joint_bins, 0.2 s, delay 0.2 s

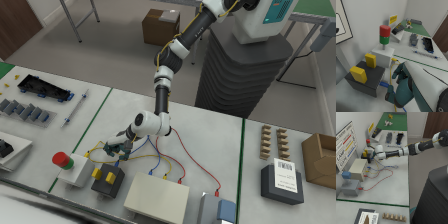R joints 8 48 72 3 -76 124, 386 -707 886, 39 -23 -89, -50 -87 1, 10, tips 18 29 106, 18 65 108, 6 43 73, -10 41 64, -22 39 57. Torso joints 390. Base. Camera 671 -561 1587, -54 12 -83, 21 98 0

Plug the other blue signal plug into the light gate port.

89 163 160 155 127 169 25 128 128 128 128 128 128 128 128 128 128 128 128 128 128 129 128 128 128 128
